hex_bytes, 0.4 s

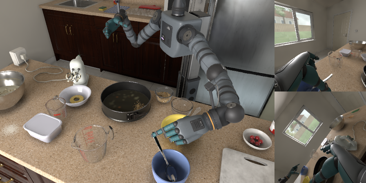R -118 380 1102, 41 10 -91, -91 16 -39, 96, tips 15 -12 123, 21 106 124, 4 106 125, -13 107 122, -28 104 102. L 96 513 463, -60 73 34, 73 33 59, 71, tips 15 12 123, 15 -104 124, 7 -44 74, -9 -40 65, -21 -39 59. Camera 688, 0 60 80, 100 0 0

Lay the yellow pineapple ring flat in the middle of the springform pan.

8008008008008008000008008008008008008008008008008008008008008008008487FB82F8097F180E6877FF74D80D7F7887814800800800800800800800800800
